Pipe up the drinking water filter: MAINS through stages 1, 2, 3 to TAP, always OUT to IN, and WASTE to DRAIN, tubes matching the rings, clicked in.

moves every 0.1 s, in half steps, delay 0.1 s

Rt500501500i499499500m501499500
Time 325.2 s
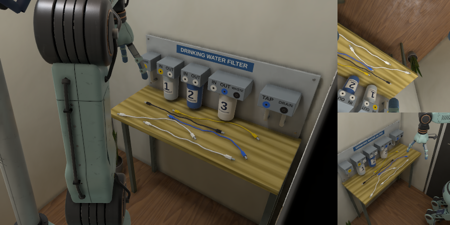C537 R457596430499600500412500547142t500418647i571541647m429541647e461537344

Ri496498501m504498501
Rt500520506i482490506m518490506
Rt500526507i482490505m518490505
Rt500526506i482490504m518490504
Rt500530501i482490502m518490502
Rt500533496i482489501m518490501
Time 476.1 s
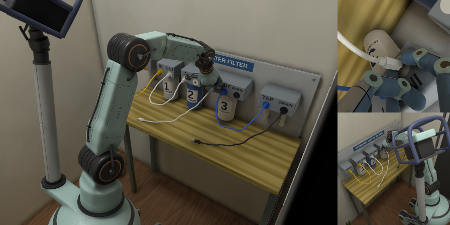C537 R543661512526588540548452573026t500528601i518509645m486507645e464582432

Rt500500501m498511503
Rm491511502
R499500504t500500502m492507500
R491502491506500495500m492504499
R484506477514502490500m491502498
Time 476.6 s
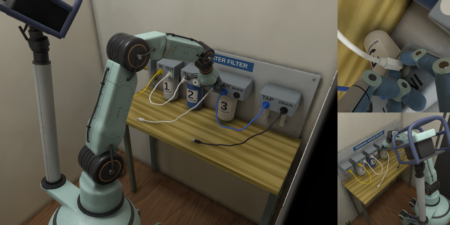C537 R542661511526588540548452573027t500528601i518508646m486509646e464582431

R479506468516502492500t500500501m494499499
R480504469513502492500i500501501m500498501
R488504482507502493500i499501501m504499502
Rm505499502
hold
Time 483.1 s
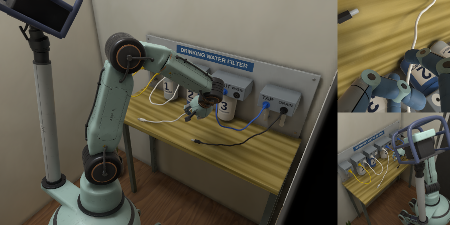C537 R521676479480581555473441576036t500529602i522513647m479513647e464579423

R500544461497464500500
R502548462497464500500
R509554467498464499500
R516556474498466499500
R523550492498468499500
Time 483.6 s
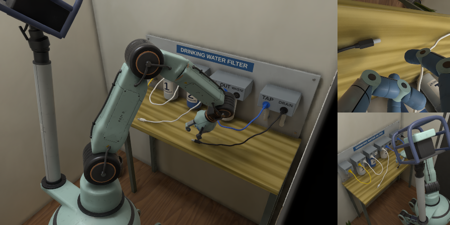C537 R521689468463582544448442563036t500529602i522513647m479513647e478585426

R529542511500474500500
R527526521500482500500
R519510521498490499500
hold
R502500504
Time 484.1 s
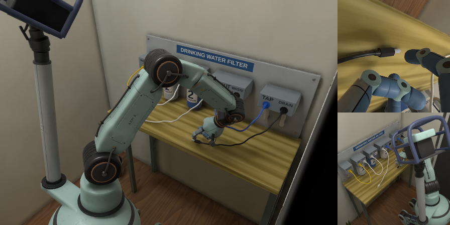C537 R527698470454582535435443551036t500528602i522513647m479513647e489594430

hold
hold
R499512502
R498526503500502500500
R498534503502504501500
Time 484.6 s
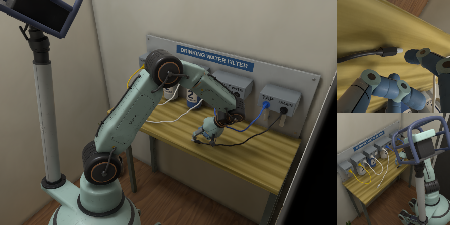C537 R528700471455582535436443551036t500528602i521513647m479513647e490595431

R498534503
R497530500500502500500
R499522502
R500510500
hold
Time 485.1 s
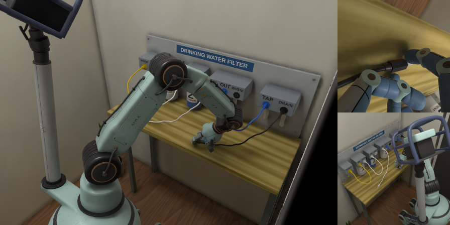C537 R527708471455582536437442552036t500529602i521513647m479513647e493598432

hold
hold
Ri492495500m508495500
Ri487492496m513492496
Ri486492495m513492495
Ri485491492m514492493
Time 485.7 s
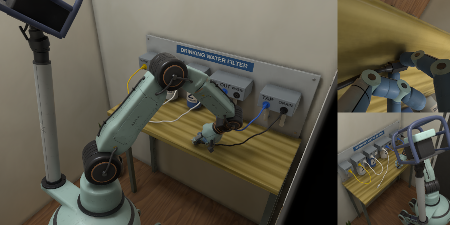C537 R527708471455582536437442552024t500529602i514508646m486508645e493598432

Ri485492491m515493492
R500502500i485493491m515494491
Ri485495492
Rm514496492
Rm514497493
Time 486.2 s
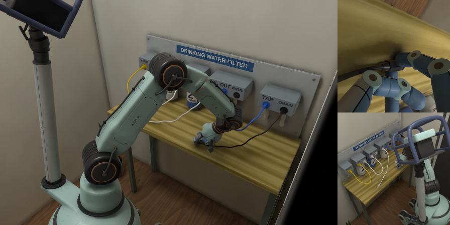C537 R527707471455582536437442552020t500528602i513504644m488503643e493598432

hold
hold
R490490486500508500500
R481472472500518500500
R478448465501526498500
R479430468500534500500
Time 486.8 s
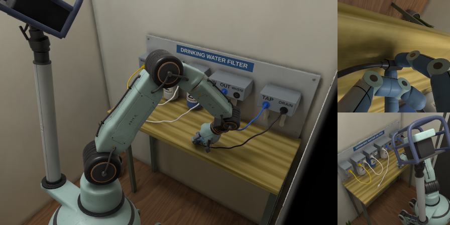C537 R525703468459582540442442557019t500528602i512503644m488502643e490595430

R486420475500536500500
R491416484500536500500
R497416493499538502500
R503416500499538502500
R511414505500536500500
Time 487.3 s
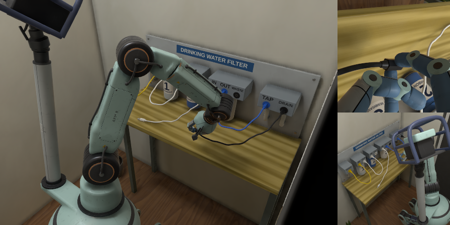C537 R522681463476582552465443574019t500529602i512503644m488502643e470581422

R518418513500536500500
R525420520500538500500
R534424529500538500500
R545434537500536500500
R553446542501536498500
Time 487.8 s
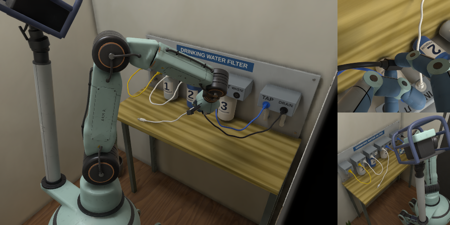C537 R530659468495582557493443582019t500528602i512503644m488502643e454576419

R560458550503538500500
R565468553503540500500
R570480557501538498500
R570494557501538498500
R556522542501538498500
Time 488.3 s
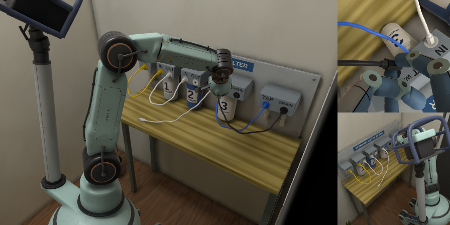C537 R548650483515582555522443579019t500529602i512503644m488502643e458577420

R540548526501536498500
R521568515501532498500
R508572510501528498500
R501556508500520500500
R503534507500512500500
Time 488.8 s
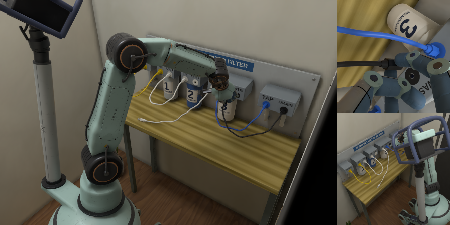C537 R556664488531582548545443569019t500528602i512503644m488502643e464579425

R502516504
hold
hold
R512490501497500500500
R520480502495502504500
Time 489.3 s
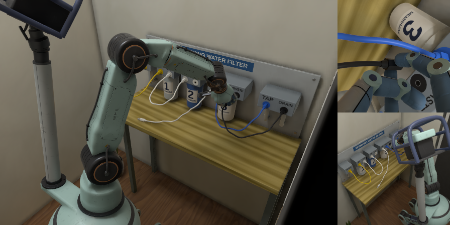C537 R557667489533582547547443567019t500529602i512503644m488502643e465580426

R525478503494504505500
R525478503493502503500
R524482504496502502500
R519488508499502502500
R514494512
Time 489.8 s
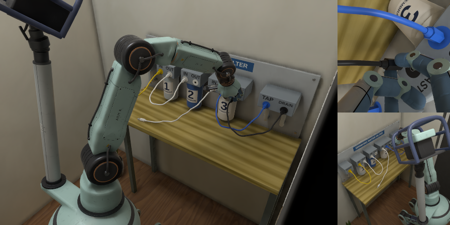C537 R563661490531585542550448569019t500528602i512503644m488502643e469582427

R510498514
R510500514
R510498514
R508500513
R506500512
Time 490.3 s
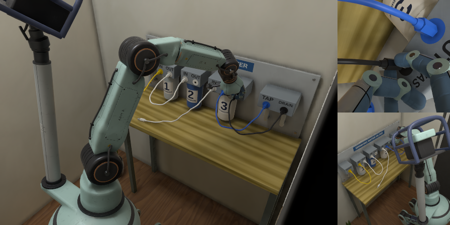C537 R566661494531585542550448569019t500529602i512502644m488500643e472584429

R506500512500500500500
R508498510
hold
hold
hold
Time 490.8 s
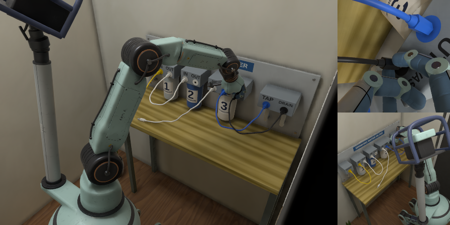C537 R567661495531586542551448569018t500528602i512500643m488498642e474585430

Rt500499498i504503499m495504499
Ri507504499m493504499
Rt500500499i507504499m493504499
R500502500i509506500m491506501
Rt500500501i503505503m498506504
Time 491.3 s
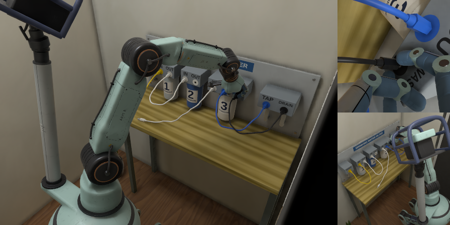C537 R567661496531585542550448569027t500528600i517504642m482502641e474585430

Rt500500502i499504504m502505504
Ri491504502
Ri487505501m504502502
Ri488507501m504502502
Ri494508502m504502502
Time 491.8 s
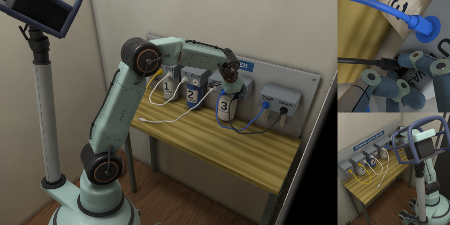C537 R567661495531585542550448569025t500528602i512507645m482508646e473585430

Ri502508502m503502501
Ri509508501m501502500
R502500501i508503499m498502498
R492502490505498496500
R483506476509496494500i509499501m496499499
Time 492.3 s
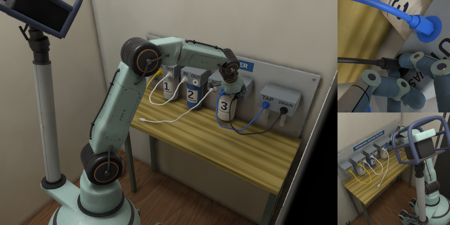C537 R567661495531585543550447569026t500528603i515509645m485509646e473585430

R479506468510498492500i504498502m498499501
R482504473506498495500i500499501m500500501
Ri497501501
R498502499500500500500i497501500
R500502500
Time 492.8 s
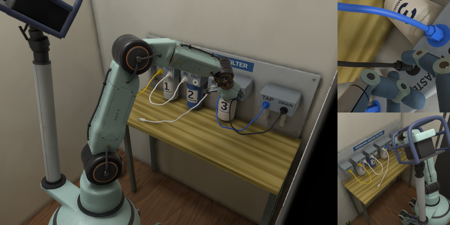C537 R563662489534581548546441566029t500528602i518509647m483509646e468581426

hold
Ri499500500
hold
R498500499
R497500498503500500500
R497498498
Rm500500501
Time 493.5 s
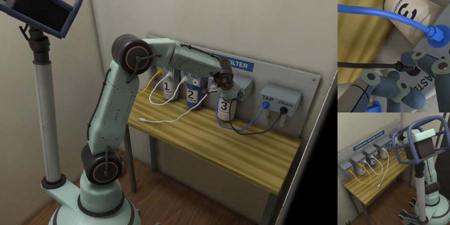C537 R562662489534580549546440566028t500528602i517510647m483509646e467581426

R498500499
hold
hold
Ri497498500m503499500
Ri493496501m508496501
Ri493496500m508496500
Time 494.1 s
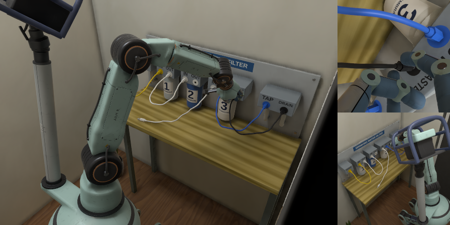C537 R562662489534580549546440566027t500528602i515509647m484509647e467581426

Ri493496500m508496499
Ri495497499m509495497
Ri496497499m511494496
R500500500500498500500i493496498m513494495
Ri491496496m514493493
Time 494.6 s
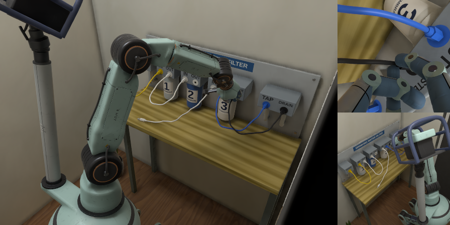C537 R562662489534580549546440566017t500528603i510505648m491504648e467581426

R500502500500500500500t500500498i488496495m515494492
Rt500500497i486496492m513496492
Ri484497491m512498493
hold
hold
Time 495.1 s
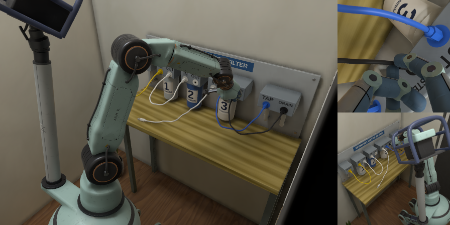C537 R562662489534580549546440566015t500528600i509504647m491504648e467581426

R504496505
R508494513
R512494518
R513496519t500500503i498504501m503505500
R513498519i497510502m506511501
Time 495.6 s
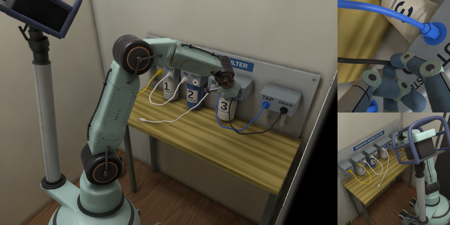C537 R564661491534580549546440566015t500528600i508498645m490497646e468581426

R513498519t500500499i498514503m505513502
R511498520i500515504m504513503
R511498520i502517505m502515503
R503504507i502517505m502515503
R496506495
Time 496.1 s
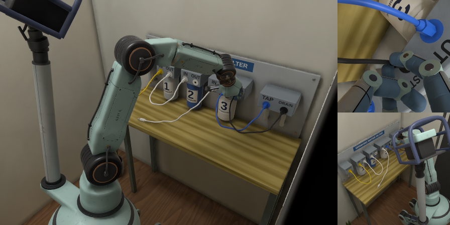C537 R564660492534581549546441566016t500528599i509497646m490497646e469582427

R492506490
R491504491t500500502i497502499m504503499
R495502497i495498496m507499496
R498502499t500500502i494494495m508496494
Ri493493494m510494493
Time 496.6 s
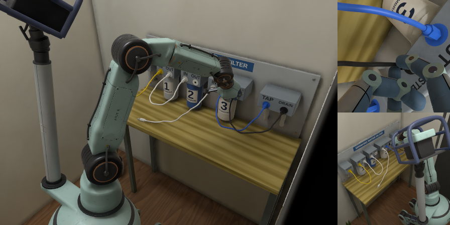C537 R563661490534580549546440566018t500528601i509507648m490507648e467581426

Rt500500498i492490493m513491491
Ri506501499m498501498
R497500498i507504499m493505499
Ri507506499
Rt500500501i509507501m491506501
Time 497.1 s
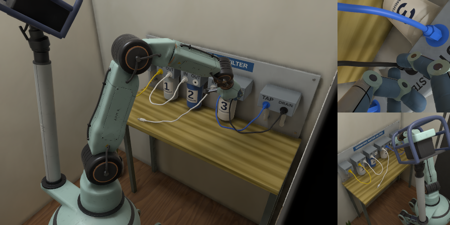C537 R562661489534580549546440566022t500528600i513507646m488508645e467581426

Rm492504501
Rt500500502
Rt500500502
Ri501500500
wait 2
R491478489
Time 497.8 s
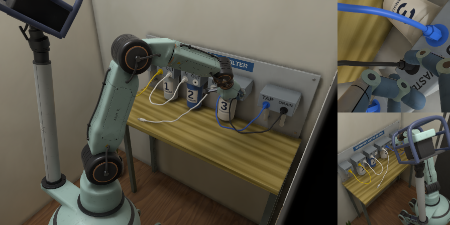C537 R562661489534580549546440566036t500528602i521513646m479513646e467581426

R476458478500496500500
R450446477500486500500
R427450483499474502500
R410476488499468502500
R401510494499466502500
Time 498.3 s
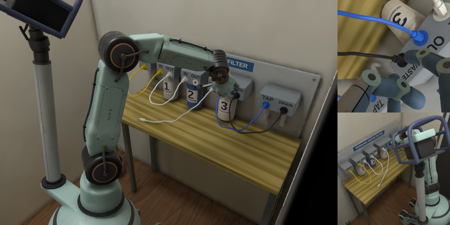C537 R552651485529580553538440570036t500528602i521512646m479513646e457577421

R400534496499464502500
R401546494499464502500
R406550495499464502500
R405552497499462502500
R406554498497462500500
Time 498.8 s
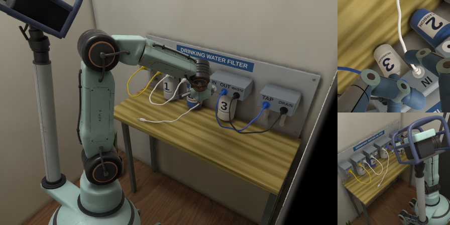C537 R525659484510580559514440579036t500528602i521512646m479513646e445574416

R409556497497464500500
R410558500499464502500
R410556503499462502500
R408558509499462502500
R410556513499464502500
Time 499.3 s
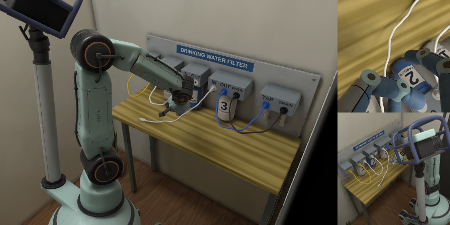C537 R498675484490581558485441579036t500528602i521512646m479513646e443573414

R410554520499462502500
R412552528497462500500
R416550539497464500500
R418548550500462500500
R430540565500462500500
